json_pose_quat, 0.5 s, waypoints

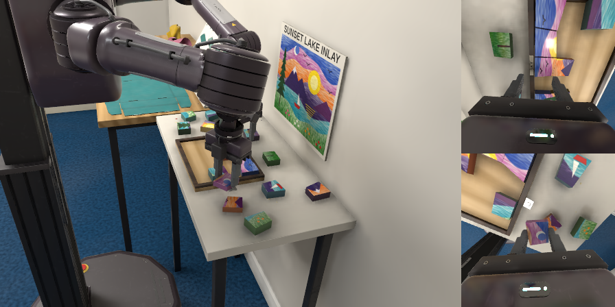R 363 -197 876, -1 -1 -100, 53 -85 0, 42. L 478 8 866, 0 0 -100, -100 7 0, 59. Base. Camera 91 -945 1445, 30 79 -53, 94 -33 4
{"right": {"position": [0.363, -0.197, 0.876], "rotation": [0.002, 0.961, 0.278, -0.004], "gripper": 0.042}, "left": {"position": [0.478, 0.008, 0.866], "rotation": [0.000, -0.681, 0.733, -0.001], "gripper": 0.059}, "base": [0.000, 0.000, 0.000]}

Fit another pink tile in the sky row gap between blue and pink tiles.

{"right": {"position": [0.417, -0.073, 0.876], "rotation": [0.001, 0.854, 0.519, 0.001], "gripper": 0.032}, "left": {"position": [0.493, 0.120, 0.866], "rotation": [0.000, -0.696, 0.718, -0.002]}}
